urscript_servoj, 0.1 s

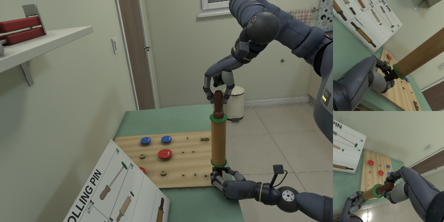R joints 124 11 -95 111 89 -99 118, 434 14 338, 1 0 -100, 92 -38 1, 17, tips 15 30 124, 24 62 125, 6 61 125, -10 43 56, -22 41 51. L joints -25 2 -21 113 -69 -1 149, 435 18 61, 56 -83 -5, -83 -56 -2, 18, tips 16 -29 124, 24 -61 126, 6 -62 126, -10 -43 56, -22 -42 50. Torso joints 728. Base. Camera 447 639 629, 21 -87 -45, -98 -17 -11
servoj([2.1682, 0.1895, -1.6590, 1.9297, 1.5590, -1.7242, 2.0621]) # right
rq_move(211) # right
set_thumb([0.015, 0.030, 0.124]) # right
set_index([0.024, 0.062, 0.125]) # right
set_middle([0.006, 0.061, 0.125]) # right
set_ring([-0.010, 0.043, 0.056]) # right
set_little([-0.022, 0.041, 0.051]) # right
servoj([-0.4287, 0.0352, -0.3650, 1.9656, -1.1966, -0.0205, 2.5977]) # left
rq_move(209) # left
set_thumb([0.016, -0.029, 0.124]) # left
set_index([0.024, -0.061, 0.126]) # left
set_middle([0.006, -0.062, 0.126]) # left
set_ring([-0.010, -0.043, 0.056]) # left
set_little([-0.022, -0.042, 0.050]) # left
set_torso([0.728])
set_base([0.000, 0.000, 0.0000])

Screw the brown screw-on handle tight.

servoj([2.1569, 0.2255, -1.6440, 1.9614, 1.5212, -1.6809, 1.9670]) # right
rq_move(246) # right
set_thumb([0.015, 0.033, 0.123]) # right
set_index([0.023, 0.060, 0.125]) # right
set_middle([0.007, 0.060, 0.125]) # right
set_little([-0.021, 0.041, 0.051]) # right
servoj([-0.4306, 0.0301, -0.3614, 1.9618, -1.1994, -0.0236, 2.5951]) # left
rq_move(248) # left
set_thumb([0.015, -0.052, 0.116]) # left
set_index([0.022, -0.047, 0.120]) # left
set_middle([0.006, -0.048, 0.119]) # left
set_ring([-0.011, -0.043, 0.055]) # left
set_base([0.000, 0.000, 0.0002])
